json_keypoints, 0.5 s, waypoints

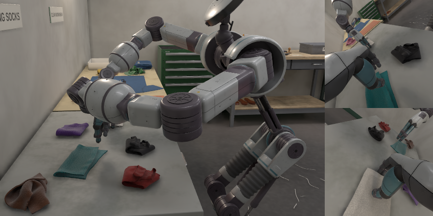R 666 -242 823, 0 -6 -100, 0 100 -6, 65, tips 21 17 153, 30 102 154, 6 103 154. L 694 110 892, -1 0 -100, 24 97 0, 45, tips 21 -26 153, 30 -90 155, 6 -91 155. Base. Camera 586 1332 1394, -12 -95 -30, -99 12 1
{"right": {"points": [666.1, -234.8, 942.6, 665.6, -285.0, 825.5, 665.4, -199.7, 820.1], "thumb": [21.3, 16.6, 153.1], "index": [30.0, 101.9, 154.5], "middle": [5.9, 102.9, 154.3]}, "left": {"points": [694.6, 109.4, 1011.9, 701.6, 141.0, 891.9, 686.1, 78.3, 891.9], "thumb": [21.2, -25.6, 152.9], "index": [30.0, -90.5, 154.7], "middle": [5.5, -90.6, 154.6]}, "base": [0.0, 0.0, 0.000]}

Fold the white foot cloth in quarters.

{"right": {"points": [666.1, -246.2, 941.1, 665.5, -272.1, 822.3, 665.4, -233.1, 820.2], "thumb": [23.0, 43.0, 149.4], "index": [30.0, 80.1, 151.5], "middle": [5.8, 86.6, 152.9]}, "left": {"points": [694.4, 109.5, 1012.0, 701.1, 140.7, 891.9, 686.3, 78.0, 892.1], "thumb": [21.1, -25.8, 152.9]}, "base": [-0.2, 0.0, 0.000]}
